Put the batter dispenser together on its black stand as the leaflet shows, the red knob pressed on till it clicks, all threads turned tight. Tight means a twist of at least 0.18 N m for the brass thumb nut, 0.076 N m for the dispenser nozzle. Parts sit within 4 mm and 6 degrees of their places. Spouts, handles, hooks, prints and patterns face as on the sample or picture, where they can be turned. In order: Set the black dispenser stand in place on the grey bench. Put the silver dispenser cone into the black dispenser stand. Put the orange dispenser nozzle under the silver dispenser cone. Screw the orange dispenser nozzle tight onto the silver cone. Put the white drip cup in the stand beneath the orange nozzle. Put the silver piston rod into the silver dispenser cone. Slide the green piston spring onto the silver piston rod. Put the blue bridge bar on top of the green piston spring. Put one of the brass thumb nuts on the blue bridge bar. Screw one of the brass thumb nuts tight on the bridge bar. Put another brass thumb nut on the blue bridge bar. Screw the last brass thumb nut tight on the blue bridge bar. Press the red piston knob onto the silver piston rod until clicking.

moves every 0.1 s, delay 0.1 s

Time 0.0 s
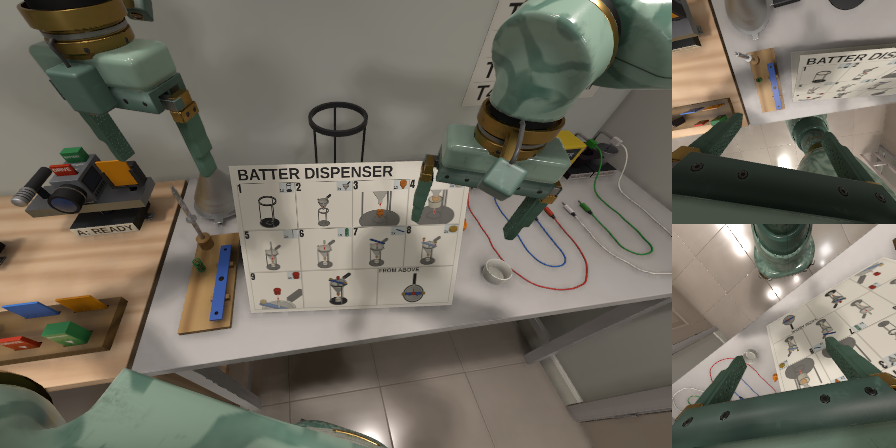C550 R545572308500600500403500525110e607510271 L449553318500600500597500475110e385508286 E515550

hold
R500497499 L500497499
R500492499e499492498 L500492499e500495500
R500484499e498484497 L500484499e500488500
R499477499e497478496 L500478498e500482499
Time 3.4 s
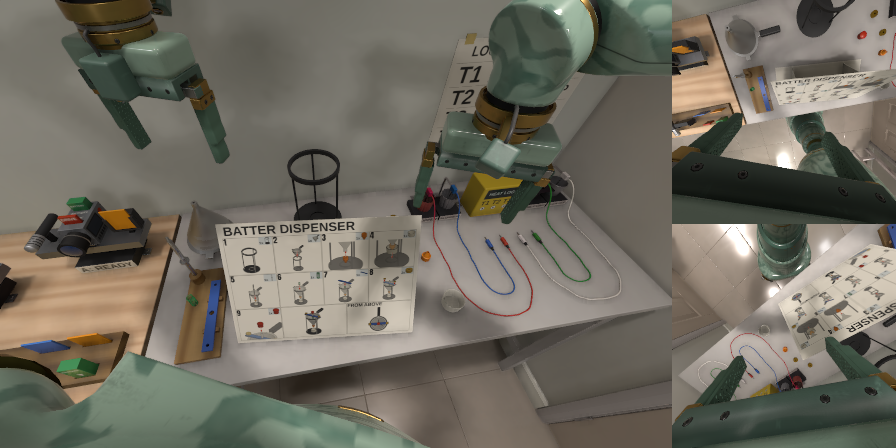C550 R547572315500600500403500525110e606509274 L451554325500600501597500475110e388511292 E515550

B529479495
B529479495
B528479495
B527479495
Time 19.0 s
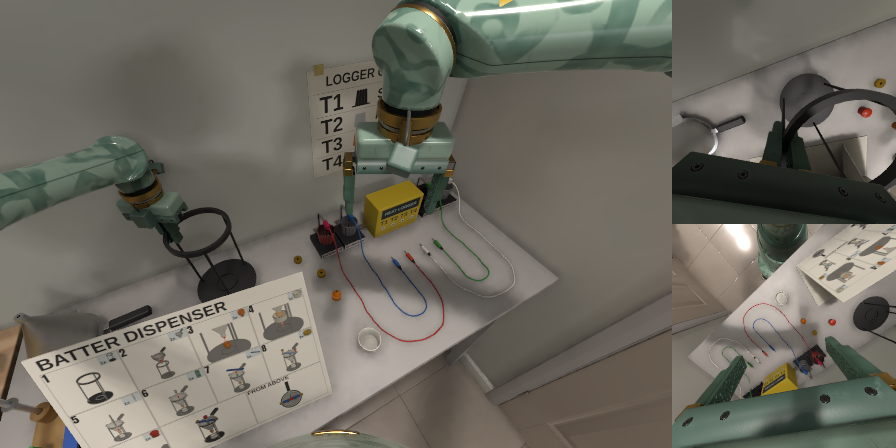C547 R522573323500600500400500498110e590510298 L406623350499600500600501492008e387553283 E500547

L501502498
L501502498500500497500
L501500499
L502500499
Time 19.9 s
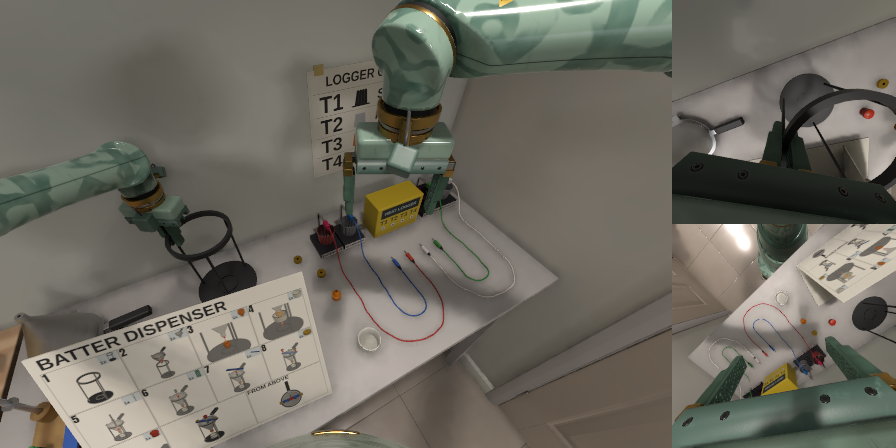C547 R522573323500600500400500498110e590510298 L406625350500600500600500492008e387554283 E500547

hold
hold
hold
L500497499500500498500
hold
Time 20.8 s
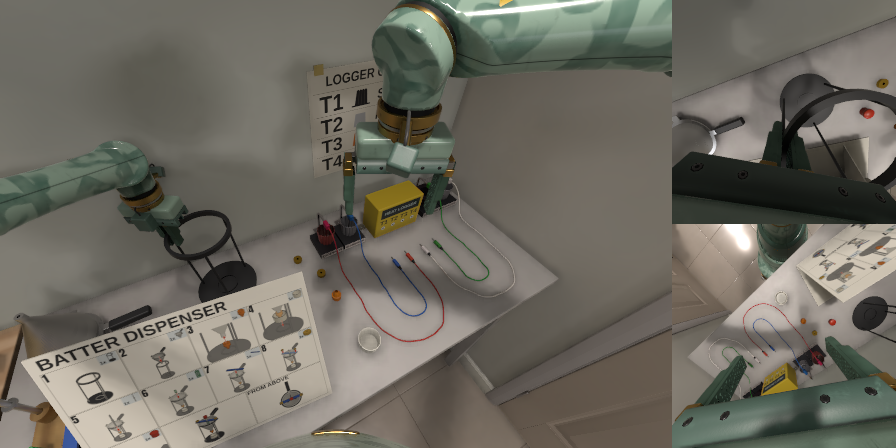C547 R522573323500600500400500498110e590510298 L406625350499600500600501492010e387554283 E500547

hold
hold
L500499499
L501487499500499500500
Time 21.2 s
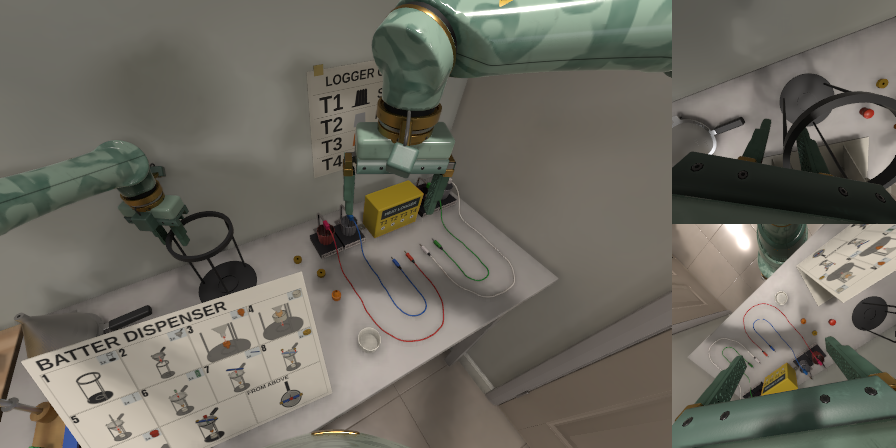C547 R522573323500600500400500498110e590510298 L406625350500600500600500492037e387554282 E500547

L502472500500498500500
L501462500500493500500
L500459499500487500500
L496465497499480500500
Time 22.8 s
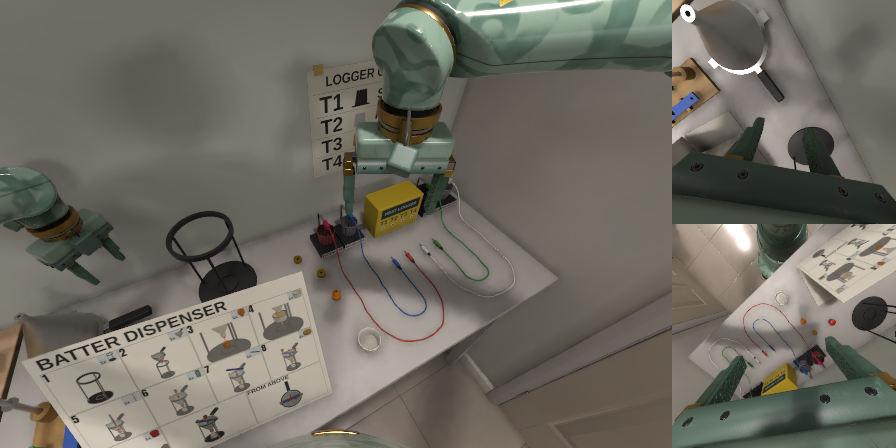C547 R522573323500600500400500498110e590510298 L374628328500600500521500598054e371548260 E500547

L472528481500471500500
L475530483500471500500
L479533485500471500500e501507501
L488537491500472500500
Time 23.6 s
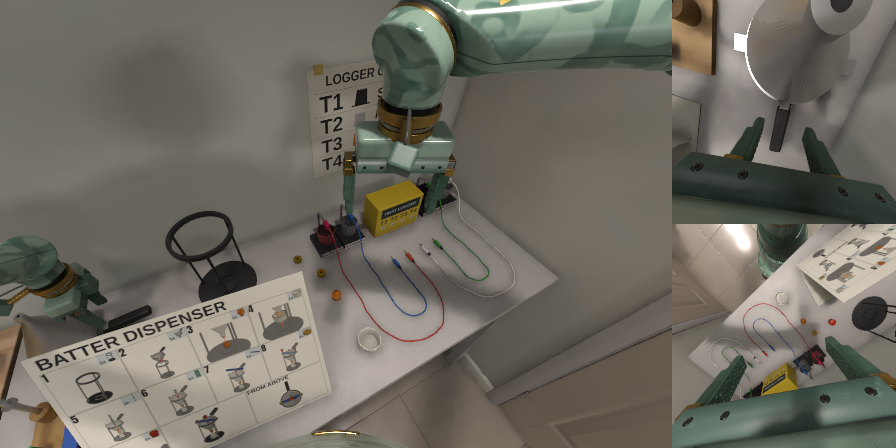C547 R522573323500600500400500498110e590510298 L361658319500600500449500586054e375560264 E500547

L501507499
hold
hold
hold
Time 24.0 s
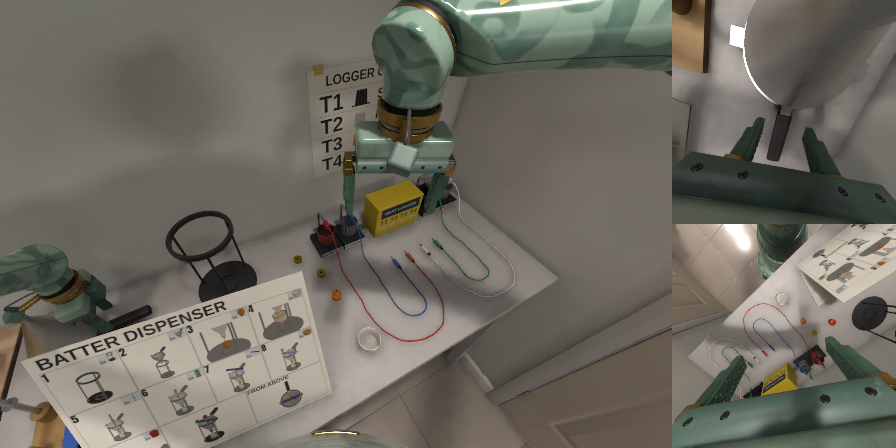C547 R522573323500600500400500498110e590510298 L361660319500600500449500586054e376561264 E500547

hold
L500508498
L499516497500501500500
L500519498
L500518499
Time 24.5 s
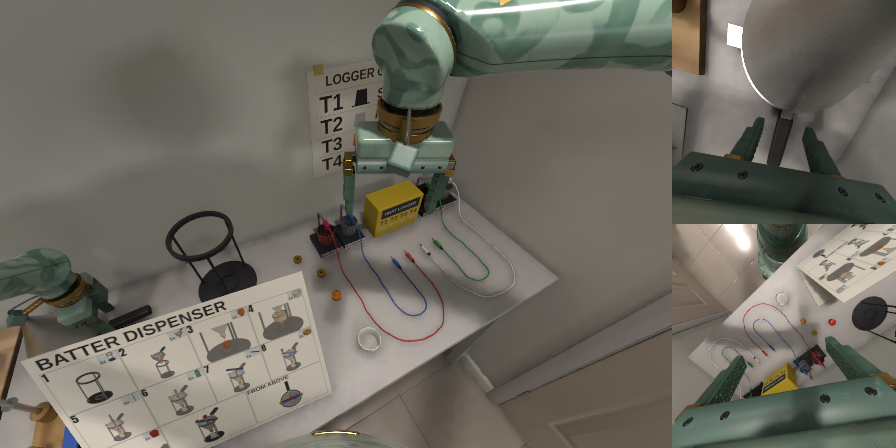C547 R522573323500600500400500498110e590510298 L361665318500600500450500586054e378565266 E500547

L500514499
L501508499
L501503499
hold
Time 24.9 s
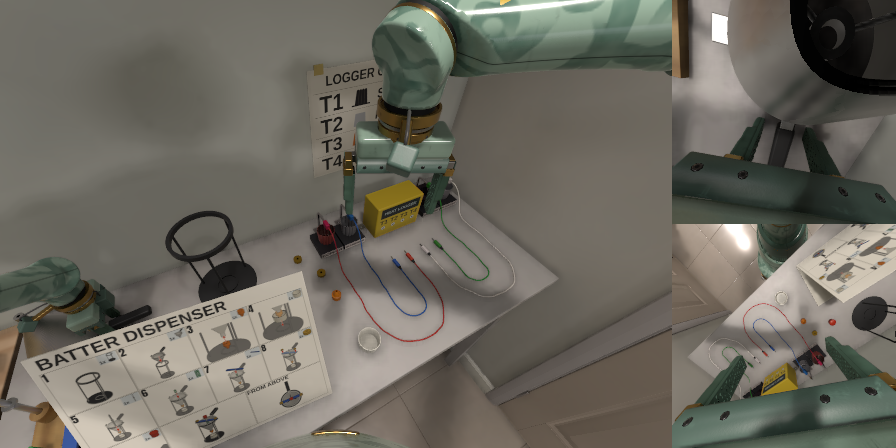C547 R522573323500600500400500498110e590510298 L361670318500600500450500587054e381568267 E500547

L500500500
L500500500500500500462
L500499500
hold
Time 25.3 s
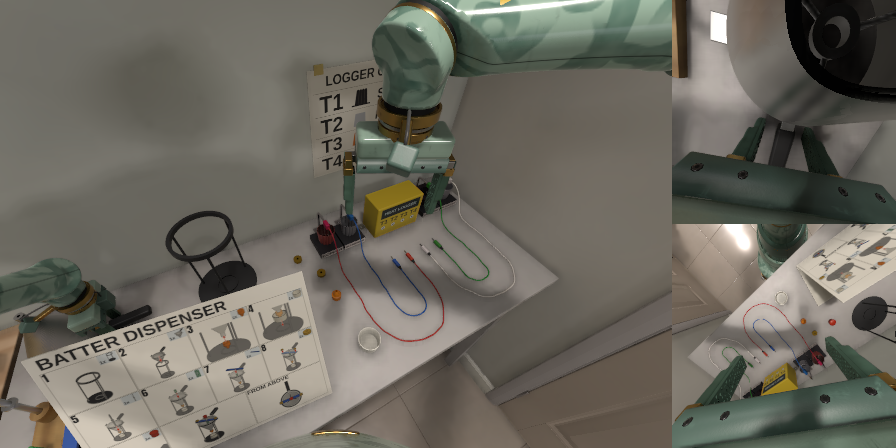C547 R522573323500600500400500498110e590510298 L361670318500600500450500587024e381569267 E500547

hold
hold
hold
L500499499500500499490
hold
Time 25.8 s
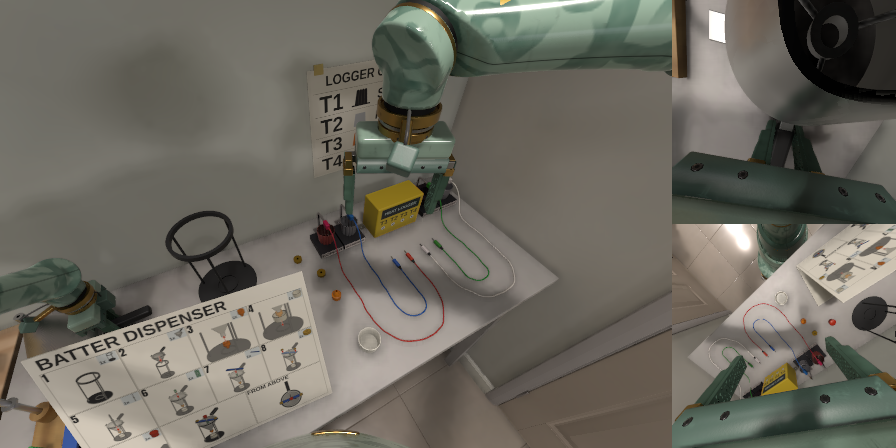C547 R522573323500600500400500498110e590510298 L361670318500600500450500587024e381568267 E500547

R499500499500501501500
R496500497499502503500
R493500495497503505500e502501500
R489500492495506508500e503500499
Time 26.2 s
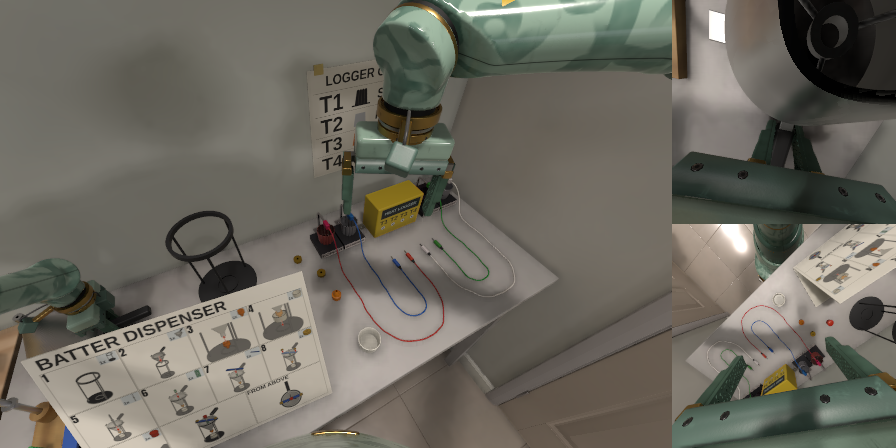C547 R521573322496600498400496501110e591511298 L361670318500600500450500587024e381569267 E500547

R485499489493509511500e505505500 L501500500
R481498487491511513500e507507500
R477495486489514516500e508507499
R473491486487517518500e511508498
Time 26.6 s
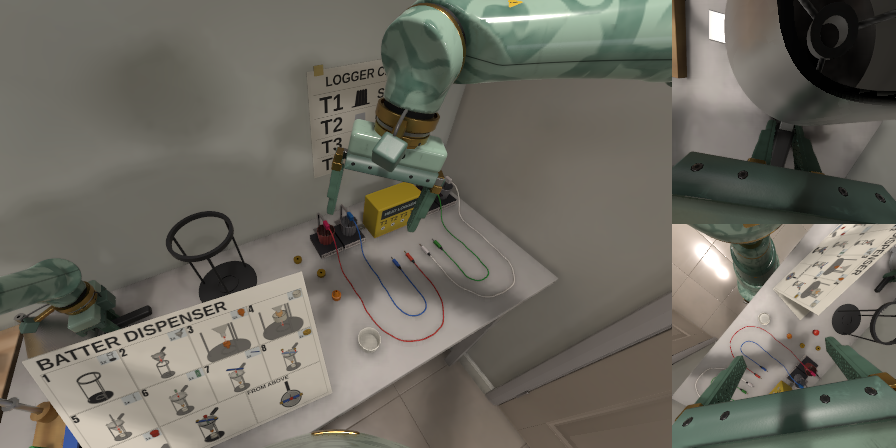C547 R512573317476596487404479520110e594513298 L361671318500600500450500587024e381569267 E500547

R470485486484520520500e512510498
R468479487480523522500e512511498
R468473490476526523500e514512497
R469466494473528524500e515512496
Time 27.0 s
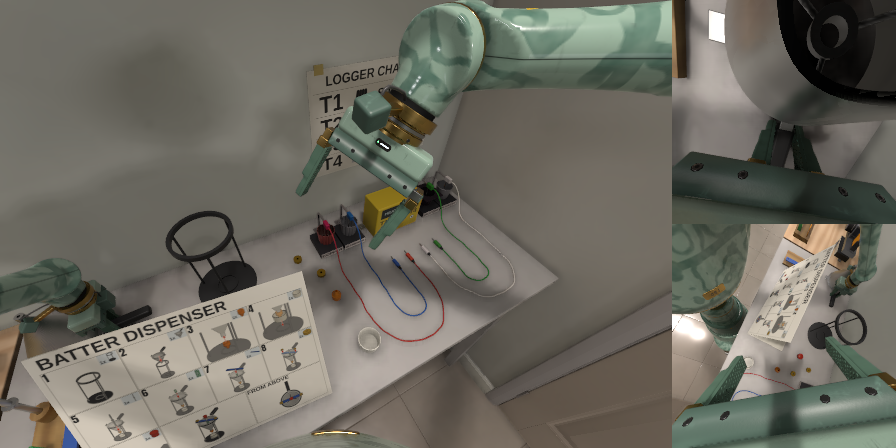C547 R499564311442578476427464558110e598517297 L361670318500600500450500587024e381569267 E500547

R471459501468531525500e515514496
R476454511464533525500e516515495
R483452521460534524500e516514494
R492452531455535525500e517516493
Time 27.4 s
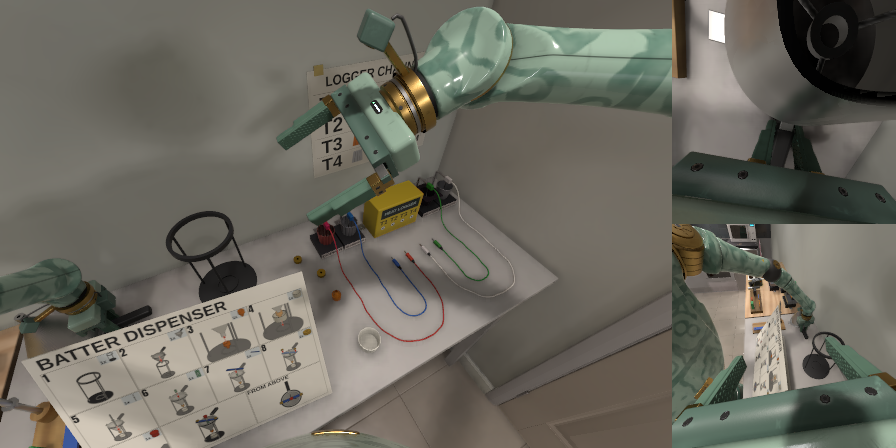C547 R488545315410539481475488596110e604522295 L361670318500600500450500587024e381569267 E500547

R502455541451536525500e516517493
R513462550449536525500e516517492
R523472555448535525500e516517491
R533485559445535526500e516516489
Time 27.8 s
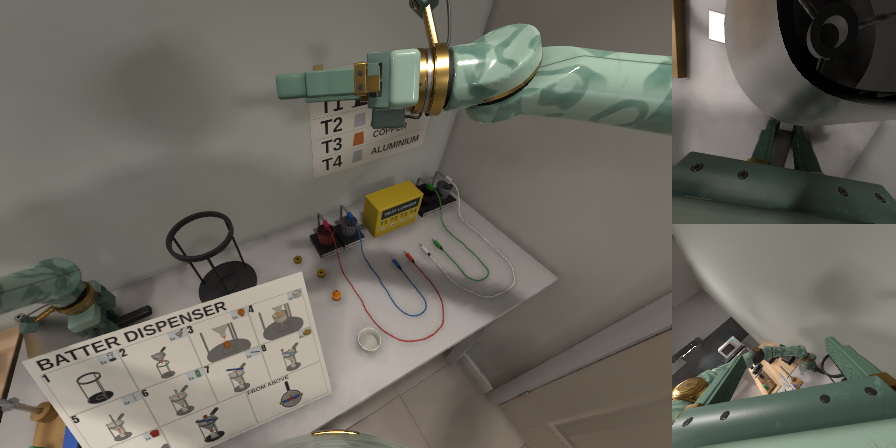C547 R493529336402504519517560578110e611528292 L361671318500600500450500587024e381569267 E500547

R542500558445534525500
R550514554445534525500
R553527545447533524500
R555539536448532523500e514515488
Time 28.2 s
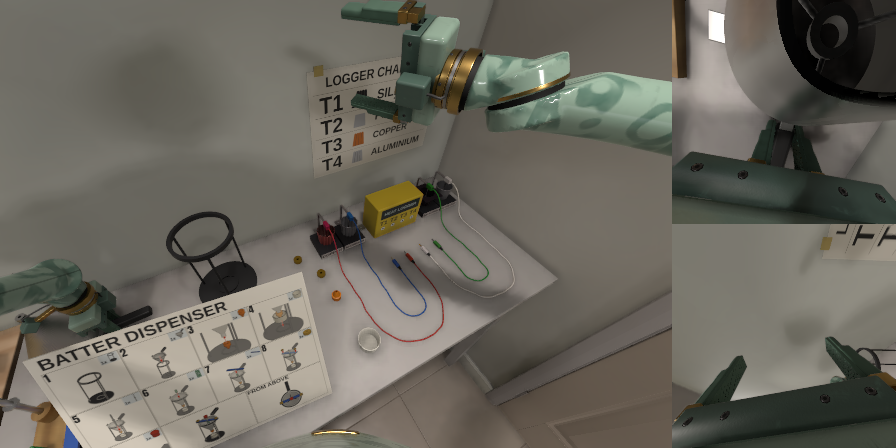C547 R512535359422506562507600500110e618533287 L361671319500600500450500587024e381569267 E500547

R555547524451531521500e513515488
R553552511453531519500e512513488
R550554500455530517500e511508488
R545553489458528515500e509506489
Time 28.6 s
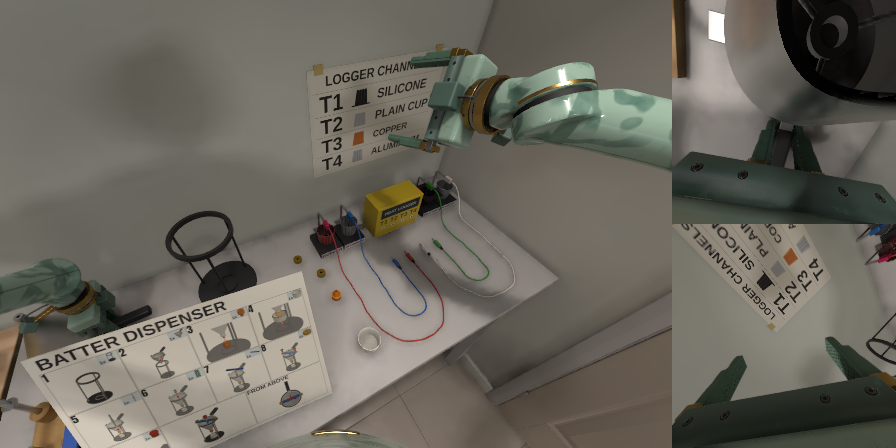C547 R535555365449538577466573441110e623538282 L361670318500600500450500587024e381569267 E500547

R541550481461527512500e509506489
R536546475465525509500e509506489
R531540472469522507500e506504491
R527534470472520505500e505503492
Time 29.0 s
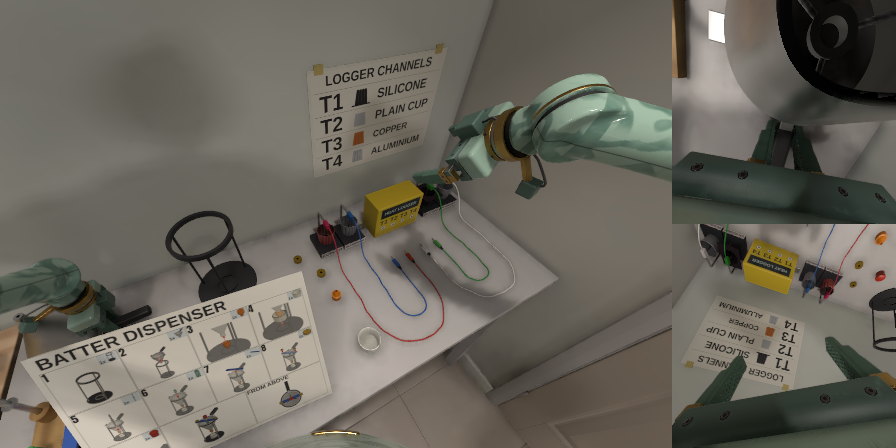C547 R551575356467570564433530432110e627541277 L361671318500600500450500587024e381569267 E500547

R523528469475517504500e504503493
R519523472478514503500e505503493
R514518475482512502500e503503495
R512513479486510500500e503500496
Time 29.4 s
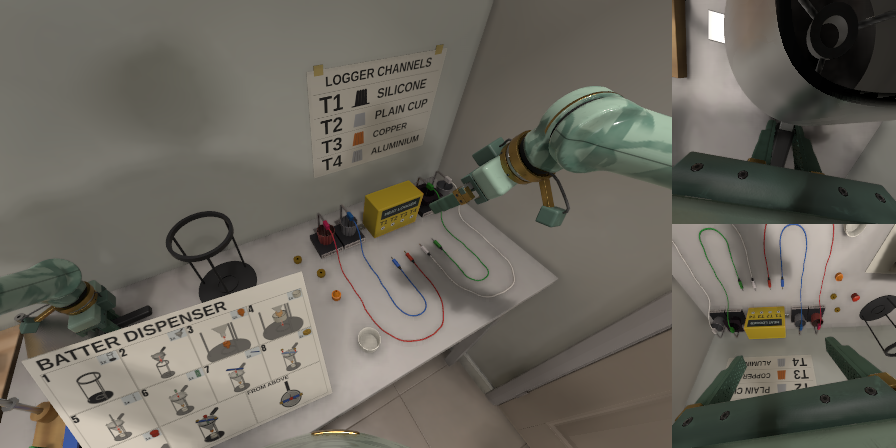C547 R559586344475586544418506443110e629543273 L361671318500600500450500587024e381569267 E500547

R508509484490506500500e502500497
R505505490493504500500e501500499
R503502495
hold
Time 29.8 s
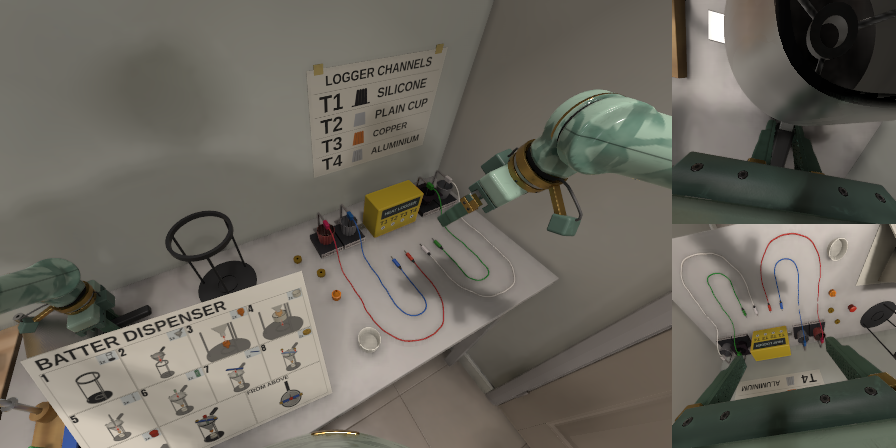C547 R562588339478590537414500449110e630542272 L361670318500600500450500587024e380568267 E500547

hold
hold
R487495497500490507477 L501482500501504498500
R474490495501479513460 L501464501502508496500
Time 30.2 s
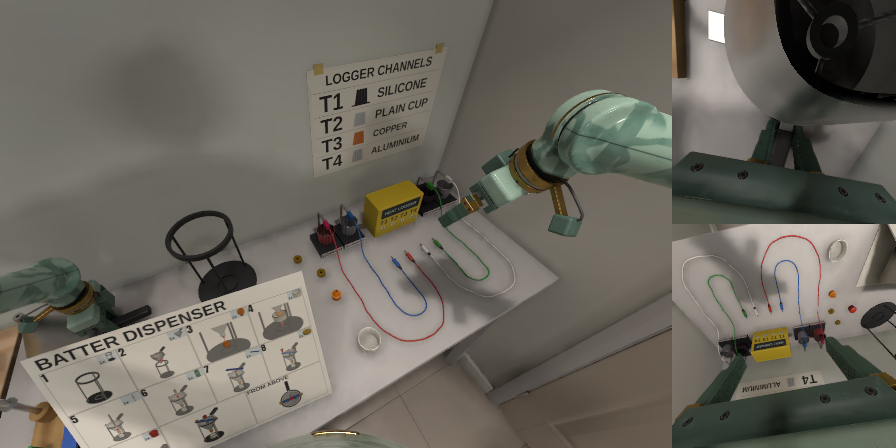C547 R560587338473590535417497444095e630542272 L361668318501600501452500588024e379566265 E500547

R470487493502475516469 L503455500503513495500
R471487492503475516482 L507455498505518493500
R471487492503474517500 L514457496507520492500e483473475
R472487492502475517500 L519460493508520492500
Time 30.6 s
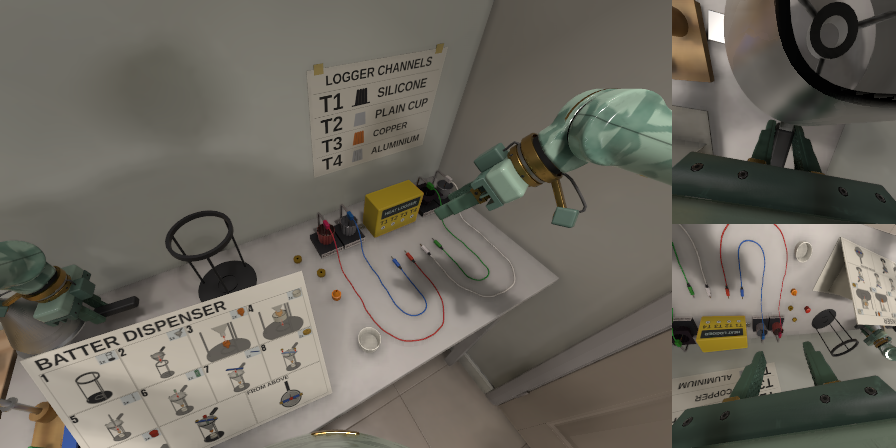C547 R547582335441578521447482417052e630546272 L365650318511599507474496597024e371555256 E500547

R472486492503477517500 L523462491508521492500
R472486491505479518500 L526463490509521492500
R471485493508485521500 L528463489510520493500
R471483494511490525500 L529463488510520493500
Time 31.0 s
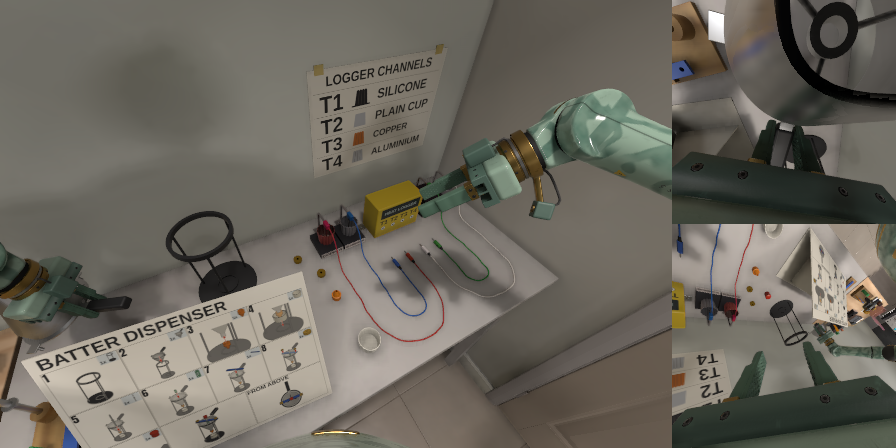C547 R534576332419558504479478405052e627552275 L376635313525596514503484599024e366547243 E500547

R471482494512493527500 L529463488510521492500
R472483494512494527500 L530464488510520492500
R471484494512494526500 L531465489510520493500
R472484494511495524500e477547500 L530466490511520493500
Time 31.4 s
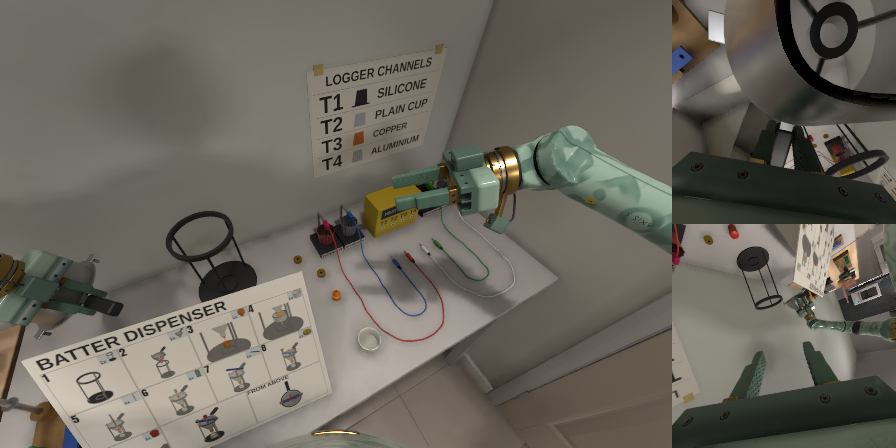C547 R522569329402521502496491401052e623566274 L389620308540590518530468590024e364541233 E500547

R471487495509496519500e471548502 L531467492512519494500
R472492496506497513500e472536504 L533467493513518494500
R482496498503499507500e483518503 L534468495513518494500
Re494506501 L534469496514518494500
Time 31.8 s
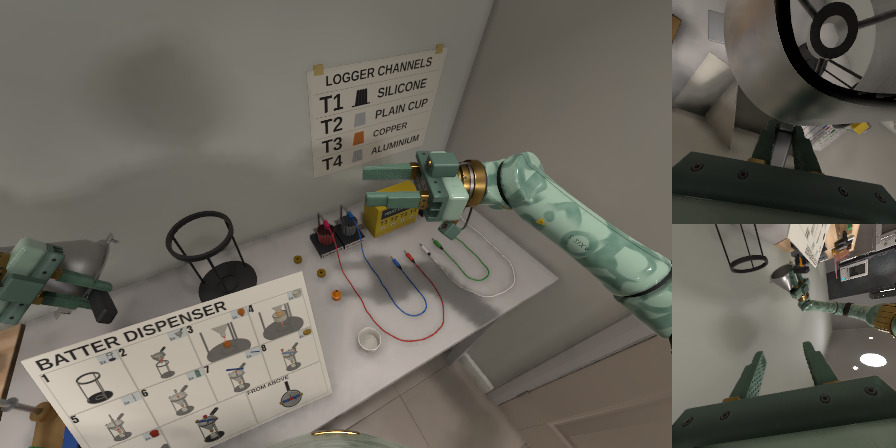C547 R511565328400500499501500400052e613581275 L403607306553582521549450571024e365538227 E500547

L535470498515517495500
L536471500515516495500
L536471502516515495500
L536472504517514495500
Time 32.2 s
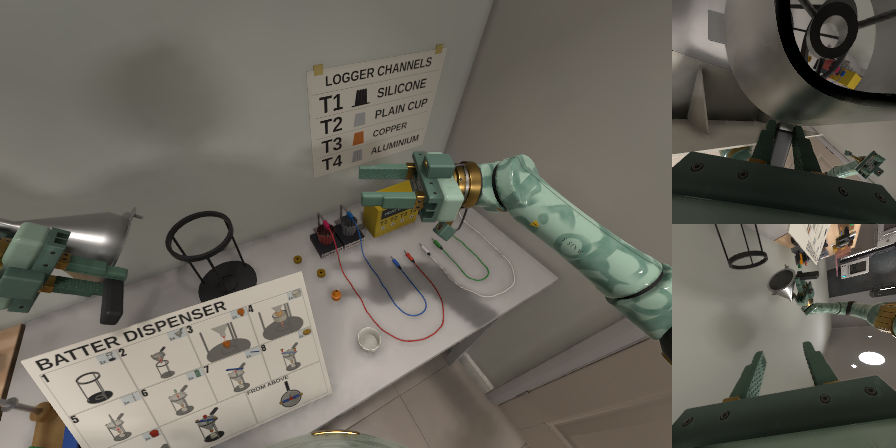C547 R511565328400500499501500400052e613581275 L419594306564573524560433544024e364537225 E500547

L537474505518514495500
L539474507518514495500
L539475508518513495500
L539475510519512495500
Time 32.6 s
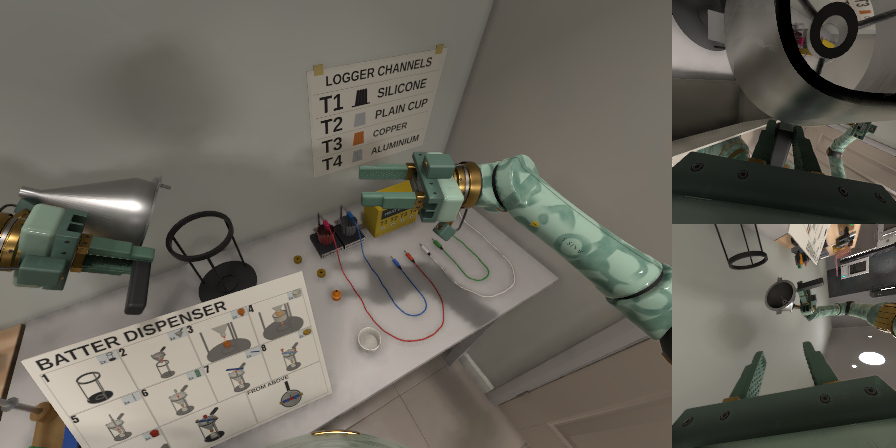C547 R511565328400500499501500400052e613581275 L435584309574561527561421512024e364539230 E500547

L539475511520511495500
R500499499 L540476511521511495500
L540477511521512495500
L540476511520512495500
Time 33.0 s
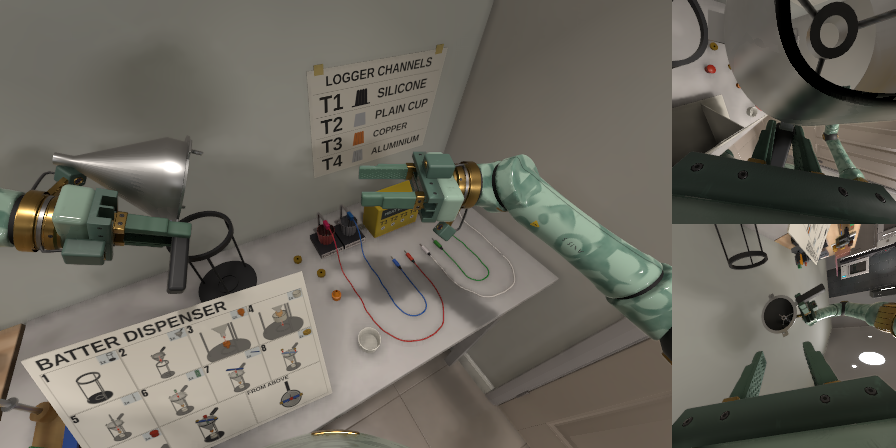C547 R511564328400500499501500400052e613581275 L453573314583547530554419476024e365541240 E500547

L539476511520511495500e506503532
L540476510520511495500
L539477510520511495500
L539477510520511495500
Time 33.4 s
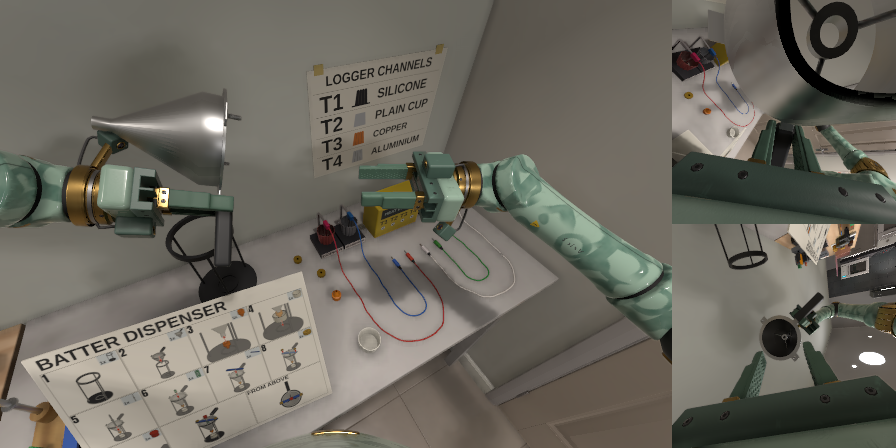C547 R511564328400500499501500400052e613581275 L470564319591533526542428445024e369543254 E500547

L538477510520511495500
L538478510520511495500
L537479509520510494500
L536481509520510494500
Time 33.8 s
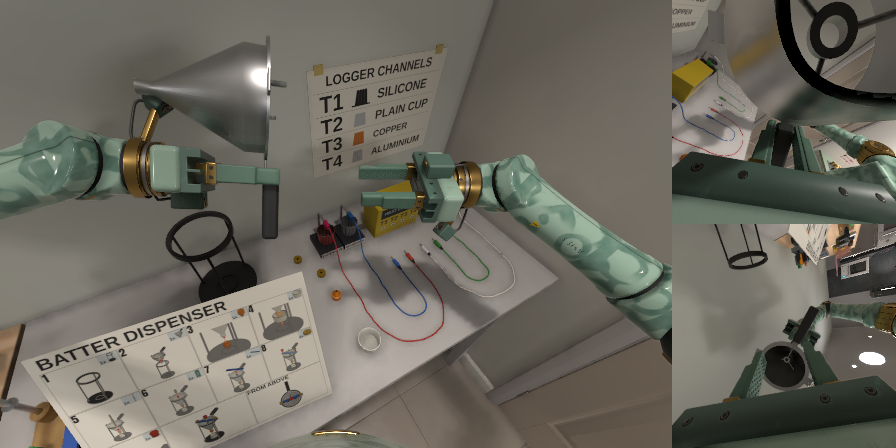C547 R511565328400500499501500400052e613581275 L486554323596520518526447419024e376549270 E500547

L534484508520510495500
L532487508520509495500
L529492507521509494500
L524500505521508494500
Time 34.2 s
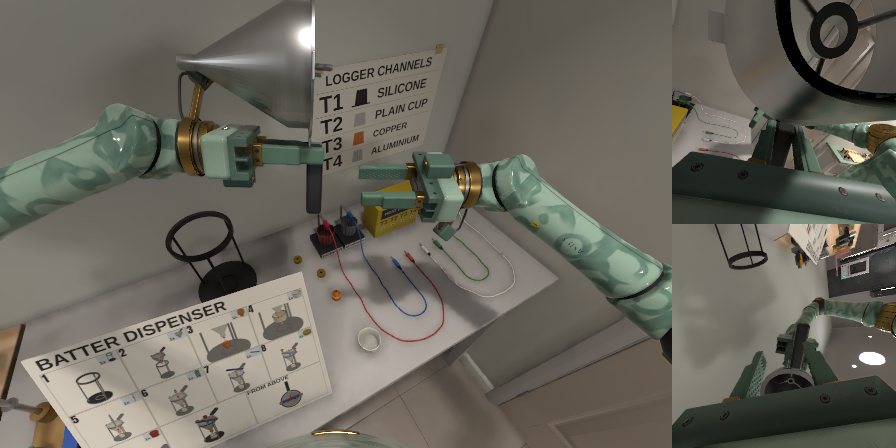C547 R511565328400500499501500400052e613581275 L501549327599509506508474404024e389559282 E500547

L514516503520505493500
L505528501519503493500
L500522499513501496500
hold
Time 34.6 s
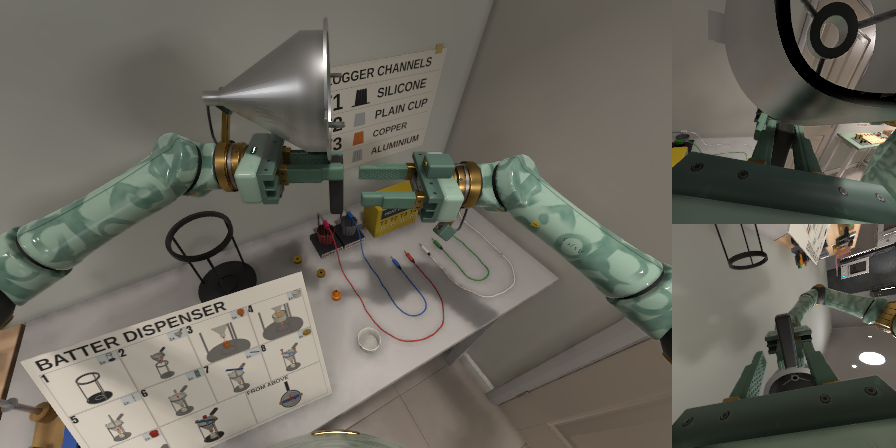C547 R511565328400500499501500400052e613581275 L505558328600500501501499400024e396575281 E500547

hold
hold
hold
hold
R492500498500500498500
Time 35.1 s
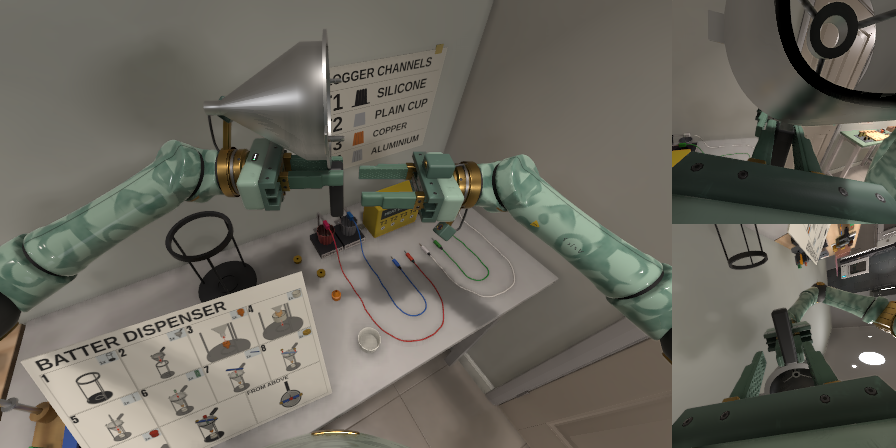C547 R511565328400500499501500400052e613581275 L505558328600500501501500400024e396574281 E500547

R485500496499499497500
R482500496
R483501498500500499500
R483500499
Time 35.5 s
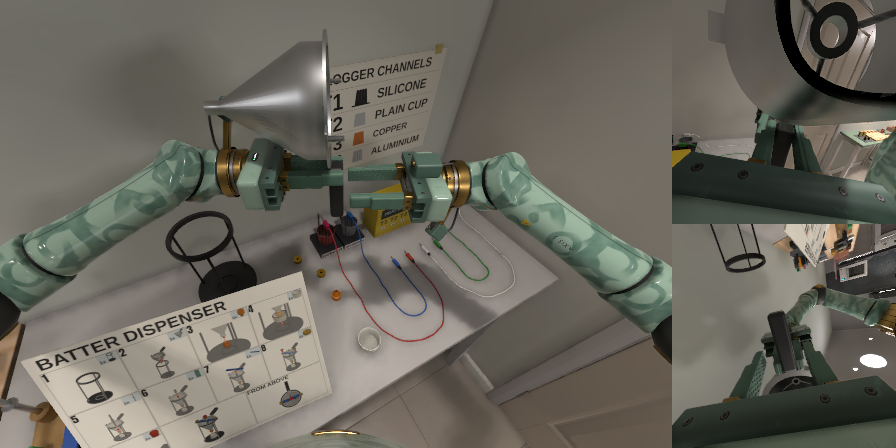C547 R505565327400502498502499400052e610581278 L505558328600500501501500400024e396574281 E500547

R485500499
R491500499
hold
hold
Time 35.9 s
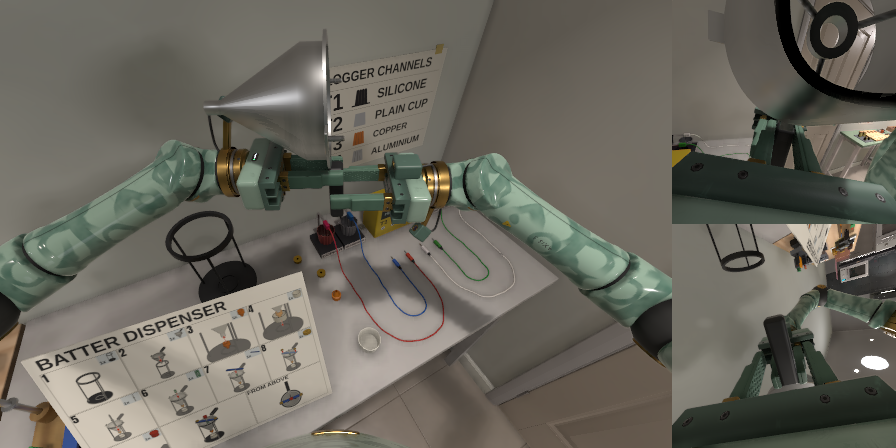C547 R500565327400503498502499400052e607581280 L505558328600500501501500400024e396574281 E500547

R501499499500500499464
hold
R500500500500500500500
hold
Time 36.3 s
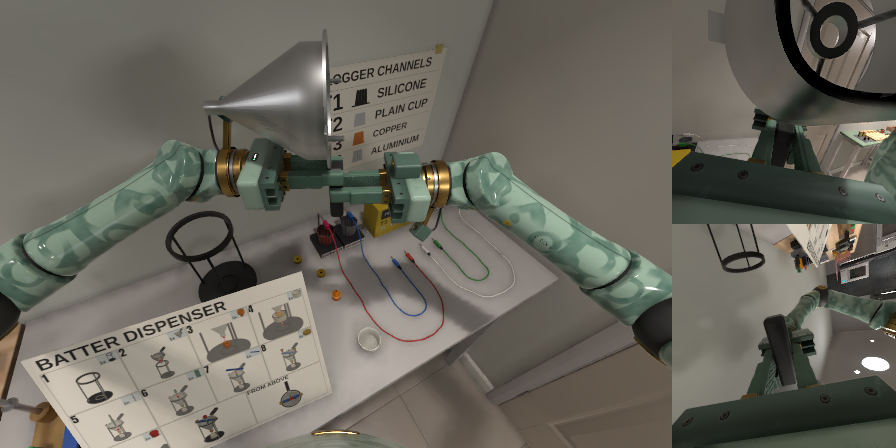C547 R500565327400504498502499400023e607581280 L505558328600500501501500400024e396574281 E500547

hold
hold
R500499499500500500490 B500499503
B500498512
B501495525
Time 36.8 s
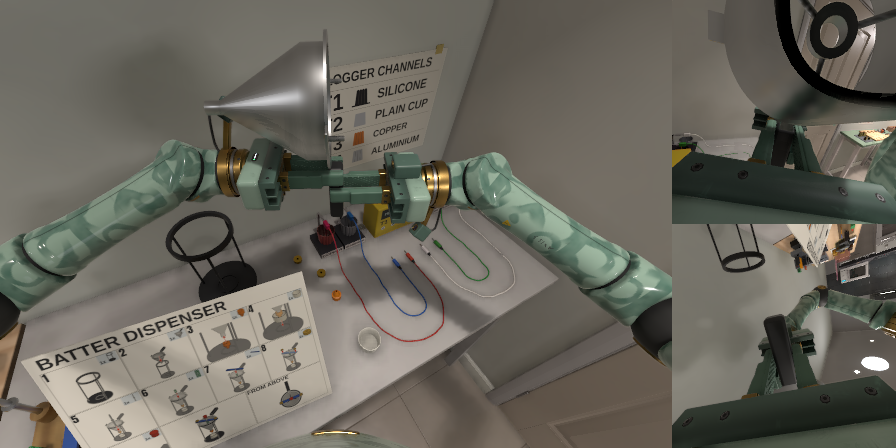C547 R500565327400503498502499400023e607581281 L505558328600500501501500400024e396574281 E500547

B501492538
B501490550
B501489559
B502487567
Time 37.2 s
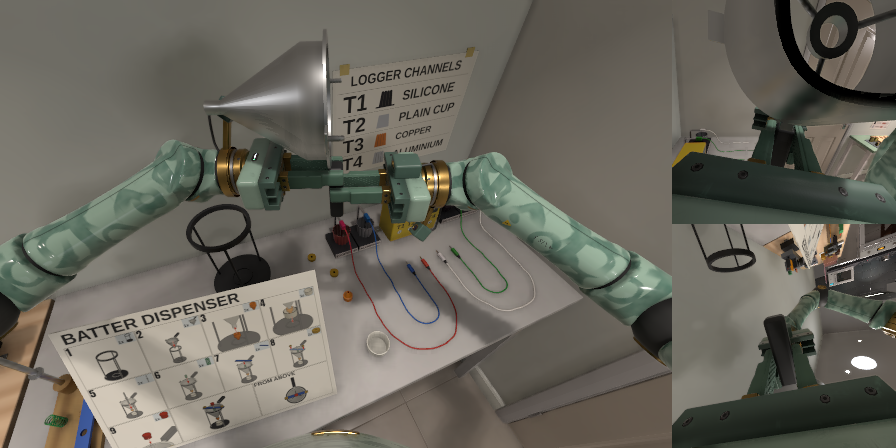C547 R500565327400503498502499400023e606581283 L505558328600500501501500400024e395574279 E500547

B502486572
B502485575
B502485575
B502486572
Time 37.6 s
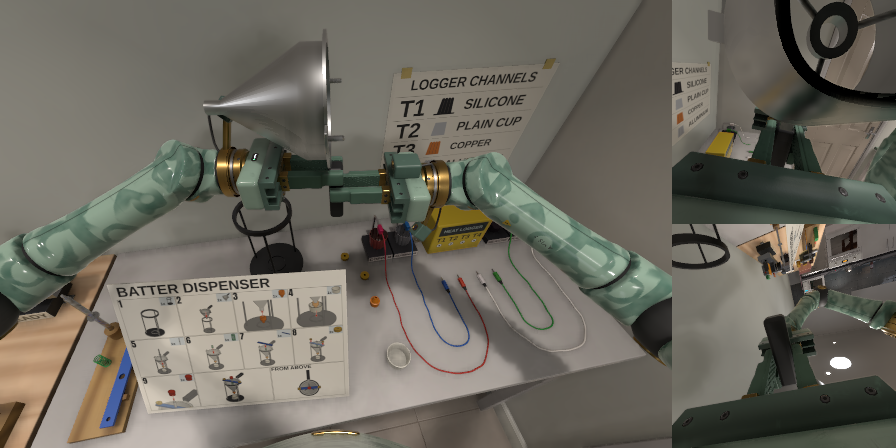C547 R500565327400503498502499400023e606581283 L505558328600500501501500400024e395574278 E500547

R500500499 B502487568
B502489559
B501490550
B501492540
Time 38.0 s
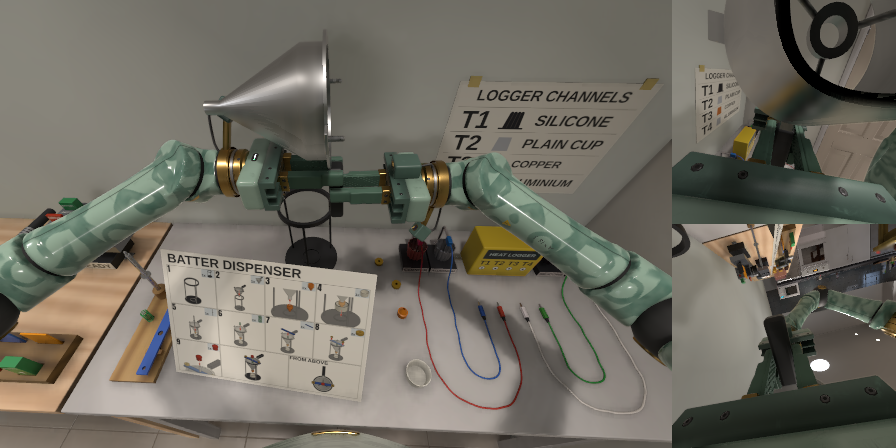C547 R500565327400503498502499400023e607581282 L505558328600500501501500400024e395574279 E500547

B501494528
B500497514
hold
hold
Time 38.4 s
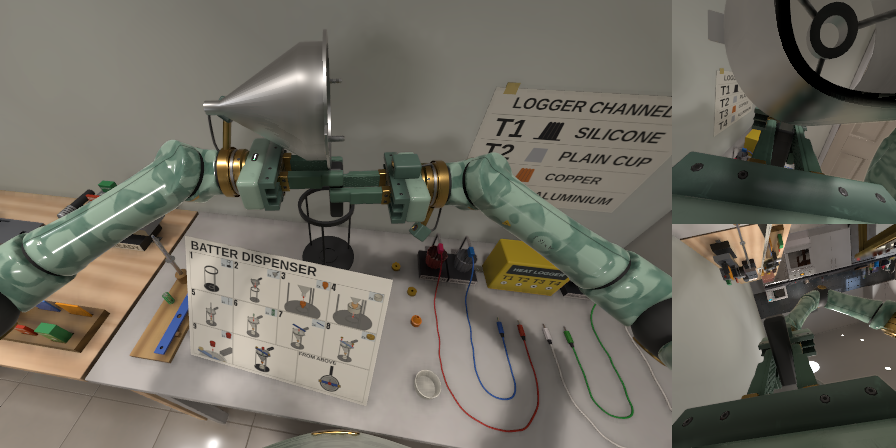C547 R500565327400503498502499400023e607581280 L505558328600500501501500400024e396574281 E500547

hold
hold
L500499500500500500529
hold
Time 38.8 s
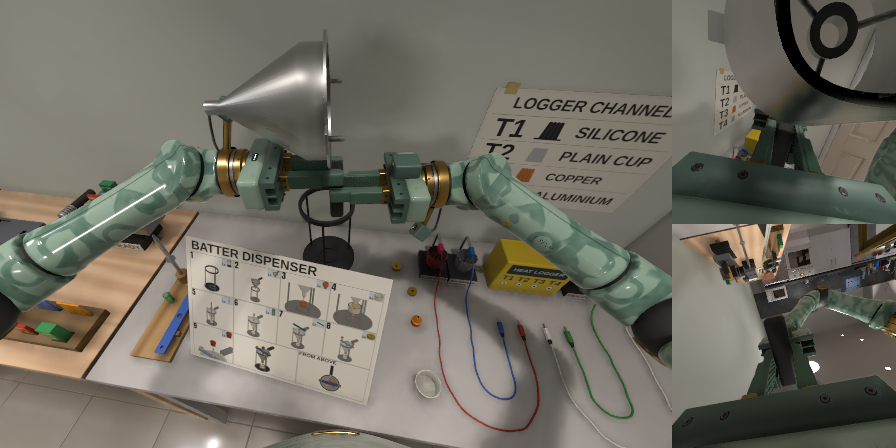C547 R500565327400503498502499400023e607581280 L505558328600500501501500400024e396574281 E500547

L500500499
hold
hold
L491500505
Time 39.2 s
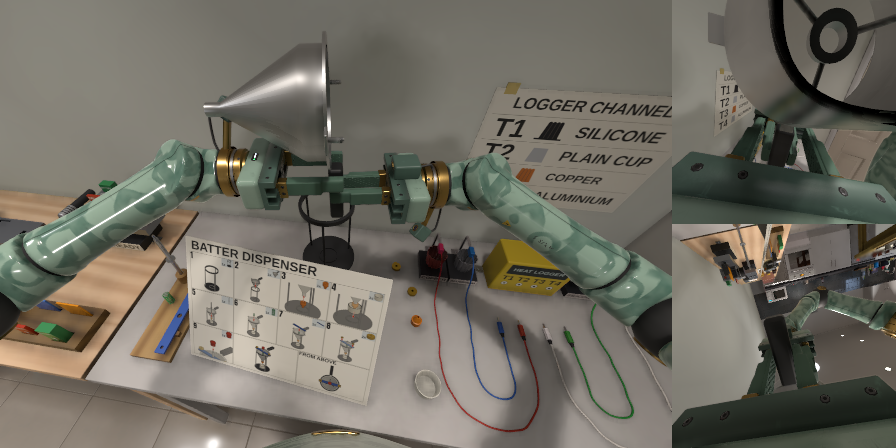C547 R500565327400504498502499400023e607581280 L505558328600500501501500400053e396574281 E500547

L478500513500500501497e498507493
L465503516498497505500e489501489
L457507512494494510494e475485485
R498500501496502497500 L451510506491491516500e464468481
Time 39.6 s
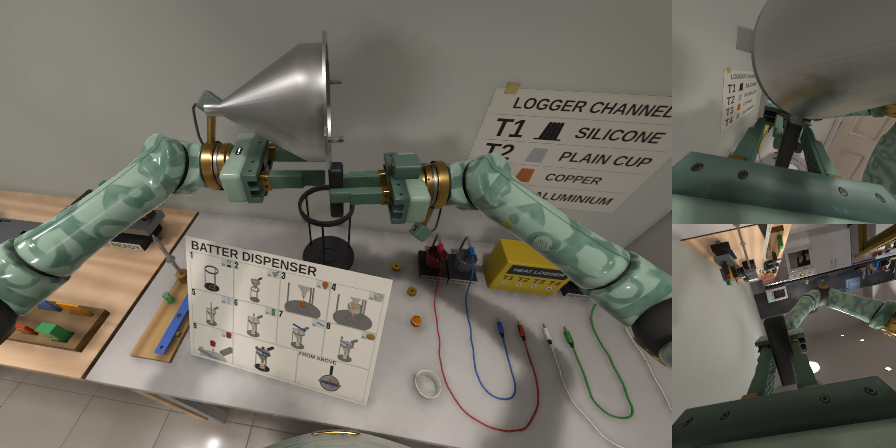C547 R500565327400504498502499400023e607581280 L494559333600506504505497400044e390573277 E500547

R497502504489505490500 L446513501488489520500e461459476
R496504506485507486500 L442514499486488523500
R496505507485507486500 L441514498486487524500
R496505507485507486500 L440515498488485523500
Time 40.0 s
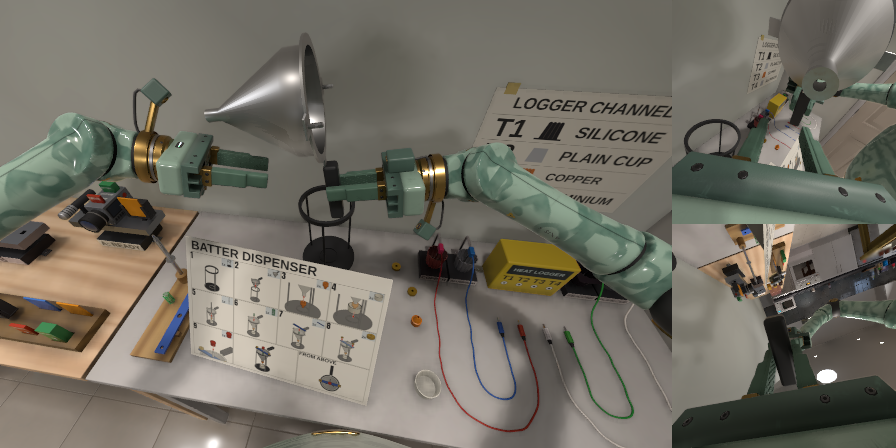C547 R498567329402520504492482402023e610568286 L469564334591537518525483405044e375555266 E500547

R497504506485507486500 L440515499489484522500
R498504505484507486500 L440514499490482522500
R497504505484507486500 L439514499490481522500
R497504505485507486500 L445517500490481521500
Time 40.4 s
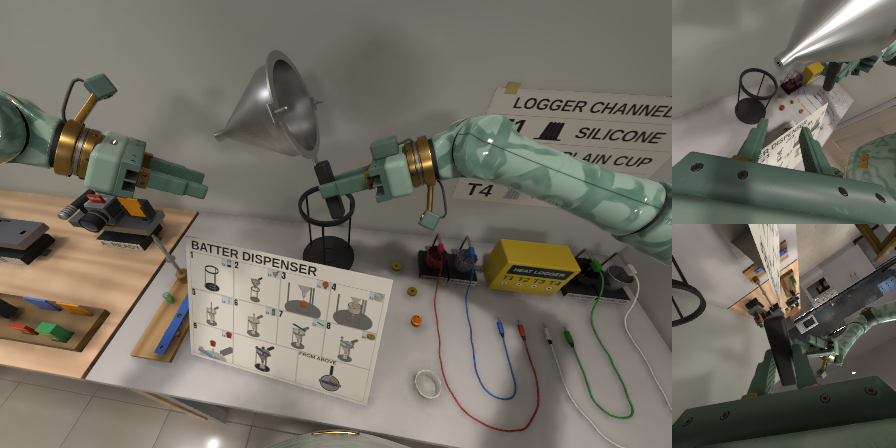C547 R497570332410543507475463411023e608554293 L442570333568567531555481419044e369545254 E500547

R497504505485507486500 L451521502491480521500
R497504506484507487500 L466531508492479522500
R498503505484507487500 L485542514493479521500
R498503505486509486500 L497535514496484516500
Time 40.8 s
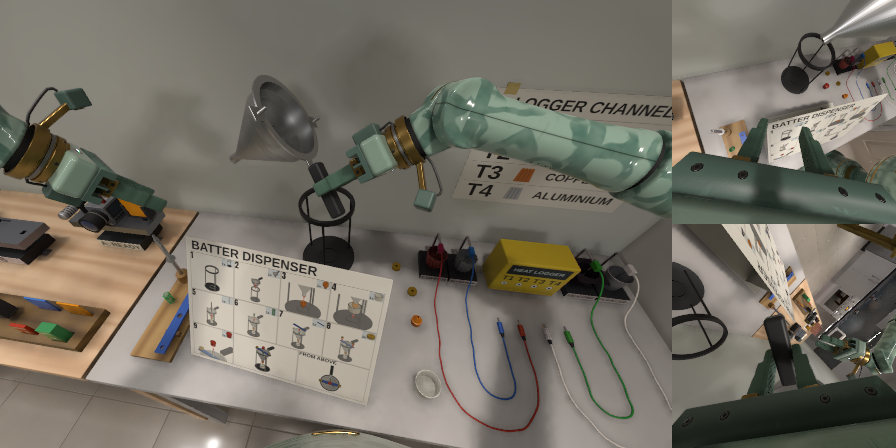C547 R495572334423564503456450425023e601542300 L424582335534587536581492442044e369545256 E500547

R498503506489511486500 L501516507
R498503506491513487500
R497502505493515487500e480471506 Le500500500
R498503506494516486500
